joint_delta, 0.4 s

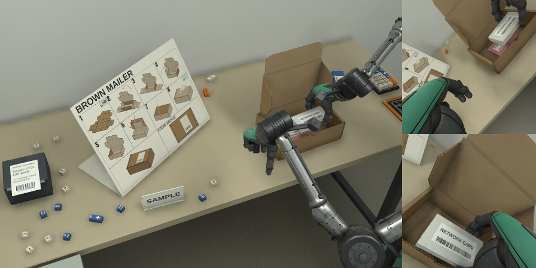R joints 110 12 -107 102 65 -90 118, 486 24 117, 0 1 -100, 89 -46 0, 53, tips 14 14 125, 24 81 125, 7 82 126, -10 42 56, -22 42 51. L joints 37 44 -1 104 66 -100 -23, 497 313 159, -8 7 -99, -73 67 11, 71, tips 15 -4 125, 24 -89 125, 7 -90 125, -10 -40 66, -22 -39 60. Torso joints 231. Base. Camera 101 1078 1089, 44 -56 -70, -78 -62 0

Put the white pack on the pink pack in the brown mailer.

R479515484451474541456485t501521497i500489499m500490498r500500500l500500500 L501500498499499500500501t501501500i500500500m500500500r500500499l500500500 B500500500
